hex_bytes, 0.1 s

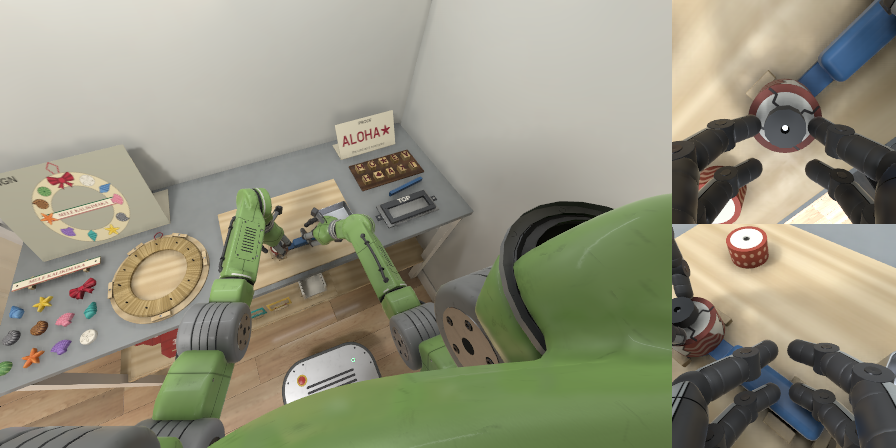R -96 762 442, -63 69 37, 50 0 87, 6, tips 18 -11 147, 18 11 146, -18 11 147, -18 -11 147. L -206 762 374, 0 100 0, 92 0 -40, 33, tips 18 25 146, 18 -25 147, -18 -24 146, -18 25 146. Base. Camera 824, 0 85 53, 100 0 0

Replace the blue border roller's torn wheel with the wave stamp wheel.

800800800800800800F368008008008008008008008008008008008008098097FA7FF7FD7E4C8B8017C180080083D8088008307FE8007BE801800800800
